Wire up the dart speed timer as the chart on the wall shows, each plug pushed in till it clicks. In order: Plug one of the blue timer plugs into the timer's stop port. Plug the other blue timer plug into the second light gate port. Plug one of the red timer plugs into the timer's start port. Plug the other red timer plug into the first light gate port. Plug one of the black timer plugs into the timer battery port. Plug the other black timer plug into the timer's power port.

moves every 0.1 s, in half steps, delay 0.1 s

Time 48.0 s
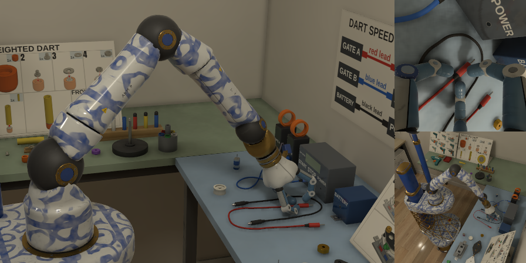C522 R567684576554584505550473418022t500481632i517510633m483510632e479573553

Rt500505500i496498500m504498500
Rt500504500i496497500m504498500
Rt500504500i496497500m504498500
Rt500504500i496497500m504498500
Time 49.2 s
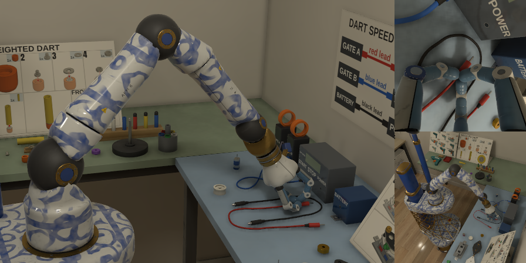C522 R567682576554584505550473418003t500490632i505503630m491508633e479572552

R499470498
R500464500e495482474
R500470500m503494497
R502484499
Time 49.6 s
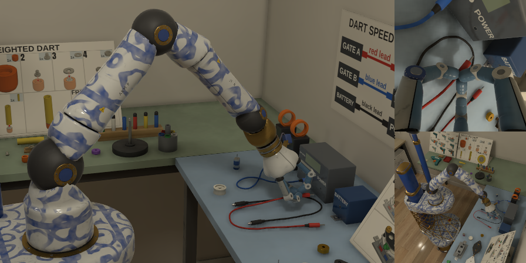C522 R567676576554584505550473418003t500489633i505503630m491507633e477569548

hold
hold
hold
hold
R496490521
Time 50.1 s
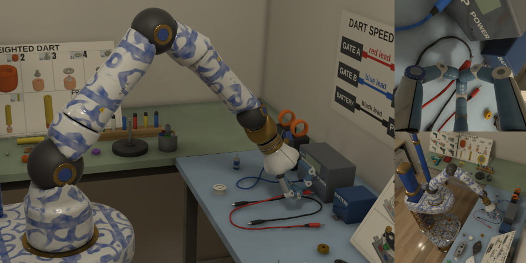C522 R567675576554584505550473418003t500489633i505503630m491507633e477568547

R492478542
R489454557
R487440561500498497500m502493497
R488456565501496492500
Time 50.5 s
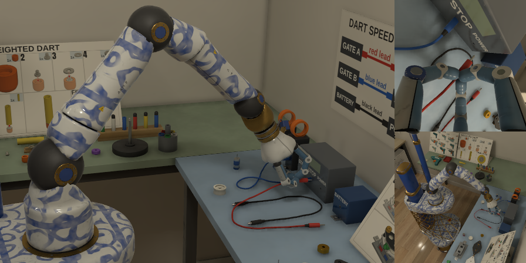C522 R565667586555584505550472418002t500490633i505503630m491506633e474567549

R489490570503496490500t500505497i497498499m506496496
R491530573503494490500t500506496i496498498m507496495
R491552573503494490500i496497497m508496494
R490554566501496492500t500507496i495497497m508495494
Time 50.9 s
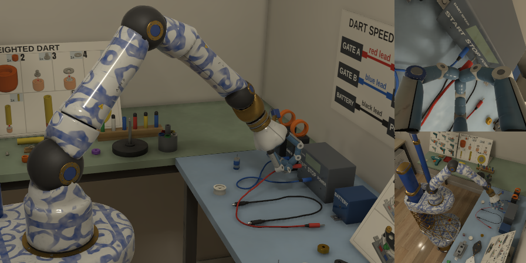C522 R563670601560580508551470419001t500490633i505503630m491506633e471571560

R492546552501498494500t500507495i494496496m509494493
R495532536t500508494i493496495m511494492e499528534
R497522522500498497500t500507495i494496496m510494493e500518520
R499510511t500506496i496497497m508495494
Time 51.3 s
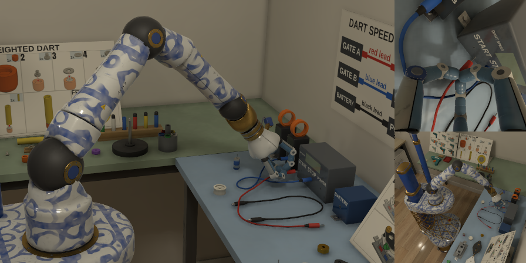C522 R562678610562578509551469420001t500491633i505503630m491506633e471577569

R498502504
hold
hold
R504500502501494502500
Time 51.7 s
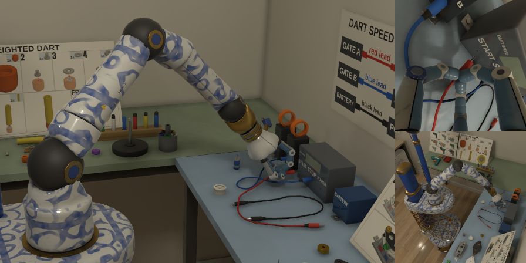C522 R562678610562578510551469420001t500490633i505503630m491506633e470578569

R508498504501490502500
R511496504500490500500
R508498504
R508502501
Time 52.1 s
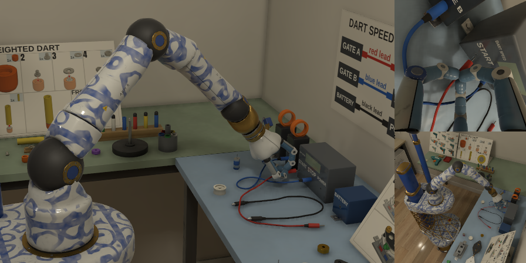C522 R564678611561578513556469423001t500490633i505503630m491506633e473578567

R509504498
R509504498
R507504499
R508502501503500490500
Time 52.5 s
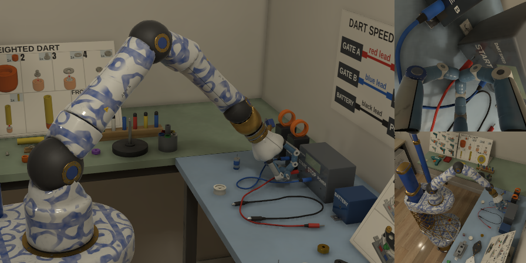C522 R565679611561578513556469423001t500490633i505503630m491506633e474579567

R508502504505500481500
R509502505508500474500t500507495i494496497m509494493
R515498506509500470500t500508495i494496496m510494492
R517490509507500477500t500509494i493495495m512493491
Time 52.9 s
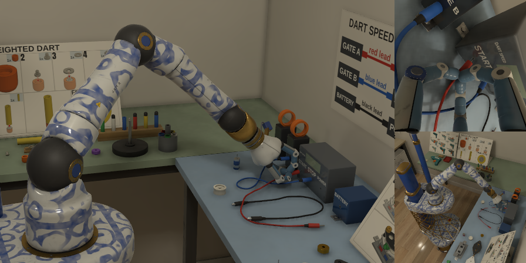C522 R567680611572567517551465422001t500490633i504503630m490505633e459588584

R520488510
R522496503
hold
R518502504t500508495i496497497m510495493
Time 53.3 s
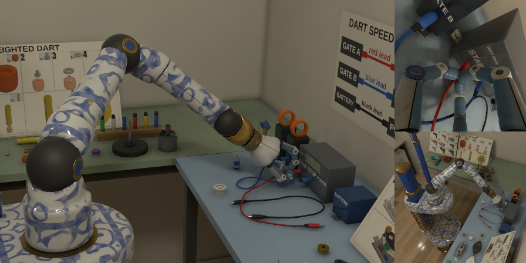C522 R568678612575563518550463421002t500489633i504502629m490505633e456591588

Rt500505498i499499500m507497496
R511502501
R507502499
R503502498500500503500
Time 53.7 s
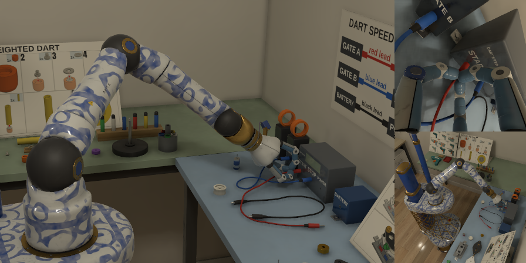C522 R568678612575563518549463421002t500490632i504503630m490505633e455592588

R500502497498500507500
Rt500505497
Rt500506497i497498498m507495495
Rt500506496m508495494
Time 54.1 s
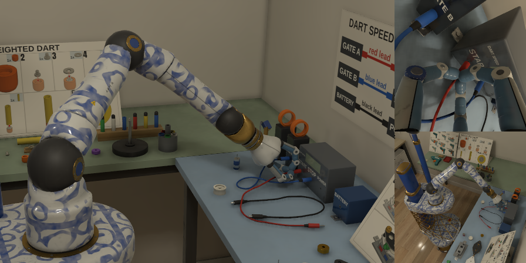C522 R568678612574565517551464422002t500490633i504503630m490506633e458589585

Rt500507496i496497497
Ri495496496m509494493
R503498500t500508495m510494492
R504498499
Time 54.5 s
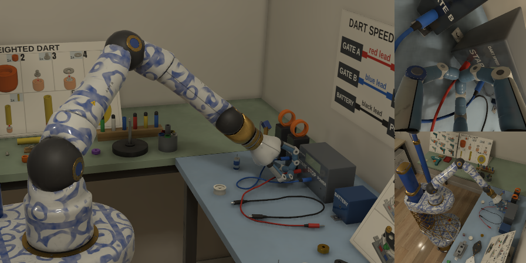C522 R568678612573566517551464422002t500490633i504503630m490506633e458588585

R508498501t500509494i493495495m511493491
R514498502
R517498502
R518500504
